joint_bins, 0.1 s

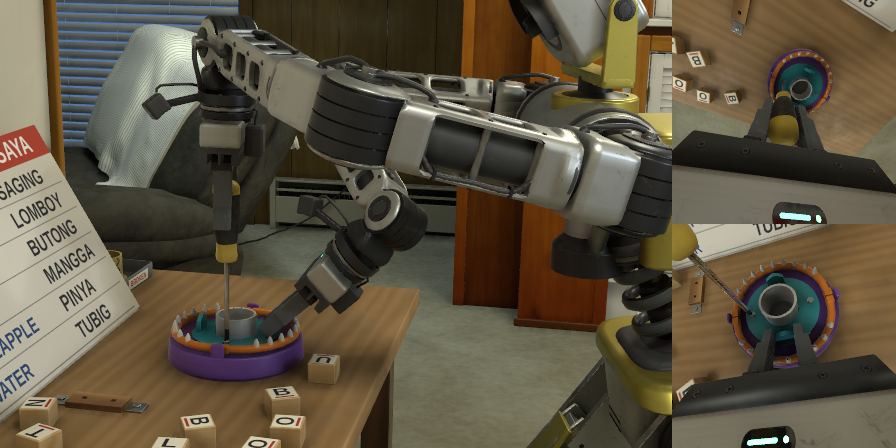R joints 97 6 -113 116 -133 95 128, 427 -11 52, 72 -15 -68, -20 -98 0, 26. L joints 104 13 -87 76 100 -98 -120, 485 24 198, 4 0 -100, -6 -100 0, 31. Torso joints 309. Base. Camera 366 1322 522, -1 -97 -25, -100 1 1

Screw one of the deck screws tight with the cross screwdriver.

128 128 128 128 128 128 128 38 130 127 124 126 131 129 169 50 128 128 128 128
